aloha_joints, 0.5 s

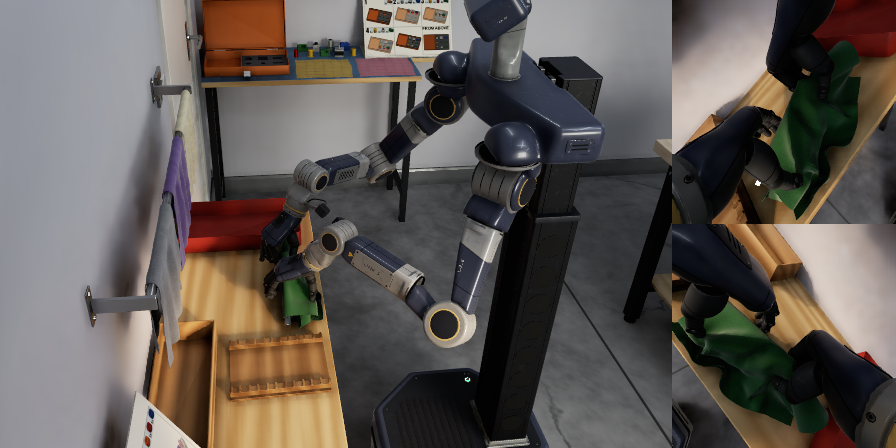R joints 32 41 -71 91 31 -73 23, 510 -56 49, -11 1 -99, 91 39 -10, 0, tips 17 33 122, 19 50 125, 5 44 124, -12 55 120, -27 88 110. L joints 40 34 -79 97 24 -65 23, 494 47 40, 0 -7 -100, -91 41 -3, 78, tips 15 0 124, 21 -93 125, 4 -93 125, -12 -94 121, -27 -95 107. Torso joints 594. Base. Camera 557 1322 1057, -11 -83 -54, -99 12 1
[0.700, 0.602, -1.372, 1.690, 0.417, -1.129, 0.394, 0.81, 0.015, 0.000, 0.124, 0.021, -0.093, 0.125, 0.004, -0.093, 0.125, -0.012, -0.094, 0.121, -0.027, -0.095, 0.107, 0.550, 0.720, -1.237, 1.582, 0.536, -1.269, 0.394, 0.00, 0.017, 0.033, 0.122, 0.019, 0.050, 0.125, 0.005, 0.044, 0.124, -0.012, 0.055, 0.120, -0.027, 0.088, 0.110, 0.594, 0.000, 0.000, 0.000]

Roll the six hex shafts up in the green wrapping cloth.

[0.716, 0.557, -1.405, 1.638, 0.367, -1.061, 0.379, 0.80, 0.015, -0.001, 0.125, 0.021, -0.093, 0.125, 0.004, -0.093, 0.125, -0.013, -0.094, 0.122, -0.028, -0.094, 0.107, 0.549, 0.722, -1.234, 1.582, 0.541, -1.269, 0.393, 0.00, 0.018, 0.054, 0.114, 0.020, 0.034, 0.118, 0.005, 0.039, 0.120, -0.012, 0.056, 0.120, -0.027, 0.088, 0.109, 0.593, 0.000, 0.000, 0.000]
